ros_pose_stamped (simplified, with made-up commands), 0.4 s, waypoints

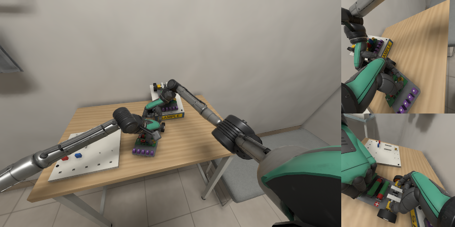R 582 -150 901, -29 18 -94, 51 86 1, 36, tips 16 11 124, 15 82 126, 6 43 75, -10 40 66, -21 39 59. L 464 -122 902, 0 1 -100, -57 82 1, 3, tips 16 -34 123, 16 -61 125, 7 -44 68, -10 -40 60, -21 -40 54. Base. Head -24 34. Camera 118 -36 1346, 70 -34 -63, -41 -91 4
right_pose: {position: {x: 0.5816, y: -0.1495, z: 0.9014}, orientation: {x: -0.261, y: -0.950, z: -0.048, w: 0.163}}
right_gripper: {position: 0.0365}
right_thumb: {thumb_x: 0.0160, thumb_y: 0.0112, thumb_z: 0.1241}
right_index: {index_x: 0.0155, index_y: 0.0820, index_z: 0.1258}
right_middle: {middle_x: 0.0063, middle_y: 0.0433, middle_z: 0.0747}
right_ring: {ring_x: -0.0099, ring_y: 0.0400, ring_z: 0.0664}
right_little: {little_x: -0.0209, little_y: 0.0393, little_z: 0.0592}
left_pose: {position: {x: 0.4637, y: -0.1218, z: 0.9017}, orientation: {x: -0.301, y: 0.954, z: 0.003, w: 0.001}}
left_gripper: {position: 0.0033}
left_thumb: {thumb_x: 0.0157, thumb_y: -0.0342, thumb_z: 0.1233}
left_index: {index_x: 0.0159, index_y: -0.0608, index_z: 0.1246}
left_middle: {middle_x: 0.0066, middle_y: -0.0440, middle_z: 0.0679}
left_ring: {ring_x: -0.0095, ring_y: -0.0402, ring_z: 0.0602}
left_little: {little_x: -0.0210, little_y: -0.0397, little_z: 0.0543}
base: {forward: 0.0000, left: 0.0000, turn_left: 0.000}
head: {pan: -0.419, tilt: 0.602}

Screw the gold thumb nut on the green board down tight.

right_pose: {position: {x: 0.5806, y: -0.1498, z: 0.8919}, orientation: {x: -0.260, y: -0.950, z: -0.050, w: 0.165}}
right_gripper: {position: 0.0342}
right_thumb: {thumb_x: 0.0121, thumb_y: 0.0140, thumb_z: 0.1249}
right_index: {index_x: 0.0145, index_y: 0.0822, index_z: 0.1263}
right_middle: {middle_x: 0.0063, middle_y: 0.0433, middle_z: 0.0748}
right_ring: {ring_x: -0.0101, ring_y: 0.0410, ring_z: 0.0660}
right_little: {little_x: -0.0206, little_y: 0.0393, little_z: 0.0590}
left_pose: {position: {x: 0.4658, y: -0.1217, z: 0.9014}, orientation: {x: -0.069, y: 0.998, z: -0.002, w: -0.003}}
left_gripper: {position: 0.0014}
left_thumb: {thumb_x: 0.0162, thumb_y: -0.0343, thumb_z: 0.1233}
left_index: {index_x: 0.0158, index_y: -0.0620, index_z: 0.1247}
left_middle: {middle_x: 0.0066, middle_y: -0.0441, middle_z: 0.0677}
left_ring: {ring_x: -0.0090, ring_y: -0.0401, ring_z: 0.0609}
left_little: {little_x: -0.0213, little_y: -0.0399, little_z: 0.0542}
base: {forward: -0.0001, left: 0.0002, turn_left: 0.000}
head: {pan: -0.417, tilt: 0.601}
